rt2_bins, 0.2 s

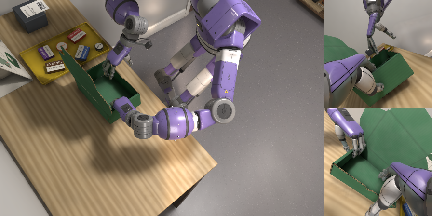R 440 48 124, -11 -2 -99, 97 20 -12, 94, tips 15 -7 125, 21 101 126, 4 103 126, -12 102 122. L 502 211 83, 4 -32 -95, -14 94 -33, 10, tips 17 -38 123, 21 -64 126, 4 -61 125, -12 -61 121. Base. Camera 758 765 1201, -32 -39 -87, -88 45 13

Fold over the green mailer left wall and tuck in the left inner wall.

0 147 94 128 129 126 123 4 128 128 128 128 128 128 128 128 128 128 128 128 125 132 151 130 128 134 203 128 136 129 128 123 127 128 123 128 128 123 128 128 128 128
